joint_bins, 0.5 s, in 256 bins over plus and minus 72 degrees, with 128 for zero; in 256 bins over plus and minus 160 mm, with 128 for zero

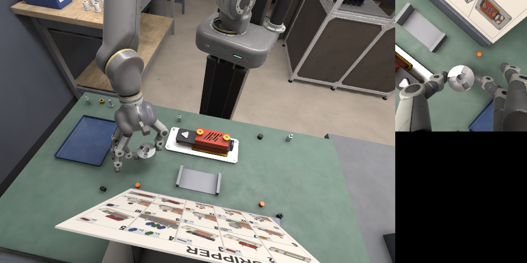R joints 36 42 31 113 -17 26 24, 594 -24 97, 18 24 -95, 82 -57 1, 53, tips 0 -39 175, 30 94 176, 0 37 177, -30 94 176. Torso joints 863. Base. Camera 817 231 641, -56 -22 -80, -47 88 9

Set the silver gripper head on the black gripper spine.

137 113 140 161 131 114 119 63 128 128 128 128 128 128 128 128 128 128 128 128 128 128 128 128
